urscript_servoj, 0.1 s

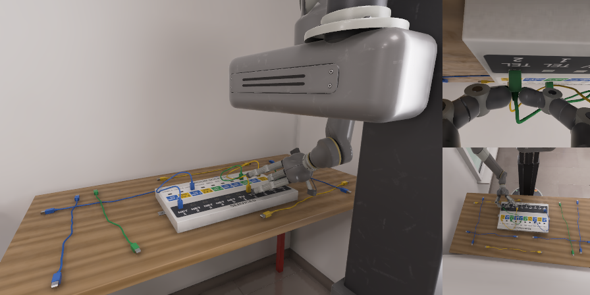R joints 64 77 5 123 -30 -74 -90, 439 -239 64, 82 1 -57, 2 100 5, 7, tips 0 -18 158, 30 125 156, 0 13 161, -30 127 155. Torso joints 971. Base. Camera -217 405 404, 83 -50 -23, -52 -85 -1
servoj([1.1256, 1.3524, 0.0850, 2.1522, -0.5294, -1.2852, -1.5629])
rq_move(243)
set_thumb([0.000, -0.018, 0.158])
set_index([0.030, 0.125, 0.156])
set_middle([0.000, 0.013, 0.161])
set_ring([-0.030, 0.127, 0.155])
set_torso([0.971])
set_base([0.000, 0.000, 0.0000])

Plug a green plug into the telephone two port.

servoj([1.1227, 1.3709, 0.0860, 2.1312, -0.5296, -1.2809, -1.5594])
rq_move(255)
set_thumb([0.000, -0.008, 0.152])
set_index([0.030, 0.126, 0.155])
set_middle([0.000, -0.002, 0.153])
set_ring([-0.030, 0.127, 0.156])
